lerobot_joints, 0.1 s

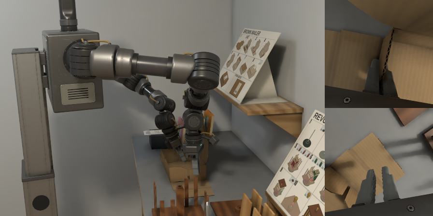R joints 86 26 -124 104 -56 -15 21, 466 -217 99, 6 -1 -100, -58 -82 -3, 13. L joints 61 22 -100 85 -45 -41 -53, 544 130 18, 39 -8 -92, -21 -98 0, 3. Torso joints 850. Base. Camera -111 -1597 711, 30 93 -23, 95 -31 -3
{"right_j1.pos": 86.2, "right_j2.pos": 26.2, "right_j3.pos": -123.9, "right_j4.pos": 104.5, "right_j5.pos": -55.7, "right_j6.pos": -15.3, "right_j7.pos": 20.9, "right_grip.pos": 12, "left_j1.pos": 60.8, "left_j2.pos": 22.4, "left_j3.pos": -100.4, "left_j4.pos": 85.3, "left_j5.pos": -44.7, "left_j6.pos": -40.9, "left_j7.pos": -53.4, "left_grip.pos": 3, "t1.pos": 849.5, "forward.pos": 0.0, "left.pos": 0.0, "turn_left.pos": 0.0}

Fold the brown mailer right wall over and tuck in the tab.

{"right_j1.pos": 84.2, "right_j2.pos": 28.1, "right_j3.pos": -124.1, "right_j4.pos": 101.8, "right_j5.pos": -54.2, "right_j6.pos": -14.6, "right_j7.pos": 7.0, "right_grip.pos": 7, "left_j1.pos": 60.1, "left_j2.pos": 21.7, "left_j3.pos": -101.1, "left_j4.pos": 82.9, "left_j5.pos": -43.1, "left_j6.pos": -39.7, "left_j7.pos": -55.0, "left_grip.pos": 4, "t1.pos": 849.8, "forward.pos": 0.0, "left.pos": 0.0, "turn_left.pos": 0.0}
